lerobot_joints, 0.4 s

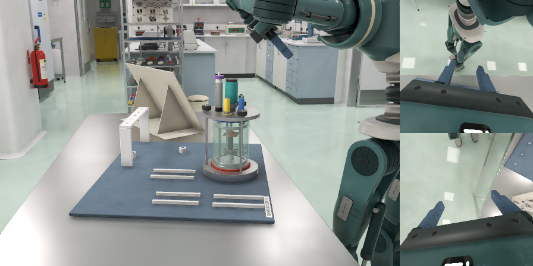R joints 117 30 -96 103 -65 92 -108, 407 -89 411, 0 0 -100, 0 100 0, 110. L joints 77 109 -69 133 -38 101 -95, 165 307 369, -41 -54 -74, -81 59 1, 50. Torso joints 499. Base. Camera -744 1142 474, 83 -49 -27, -51 -86 0
{"right_j1.pos": 117.4, "right_j2.pos": 30.2, "right_j3.pos": -96.4, "right_j4.pos": 103.2, "right_j5.pos": -65.3, "right_j6.pos": 92.1, "right_j7.pos": -107.8, "right_grip.pos": 100, "left_j1.pos": 77.1, "left_j2.pos": 109.1, "left_j3.pos": -68.7, "left_j4.pos": 133.0, "left_j5.pos": -38.4, "left_j6.pos": 100.8, "left_j7.pos": -95.1, "left_grip.pos": 45, "t1.pos": 498.9, "forward.pos": 0.0, "left.pos": 0.0, "turn_left.pos": 0.0}

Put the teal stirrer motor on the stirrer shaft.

{"right_j1.pos": 117.4, "right_j2.pos": 30.2, "right_j3.pos": -96.4, "right_j4.pos": 103.2, "right_j5.pos": -65.4, "right_j6.pos": 92.1, "right_j7.pos": -107.8, "right_grip.pos": 100, "left_j1.pos": 77.4, "left_j2.pos": 109.3, "left_j3.pos": -68.5, "left_j4.pos": 134.8, "left_j5.pos": -37.6, "left_j6.pos": 99.6, "left_j7.pos": -93.8, "left_grip.pos": 45, "t1.pos": 498.9, "forward.pos": -0.1, "left.pos": 0.1, "turn_left.pos": 0.0}
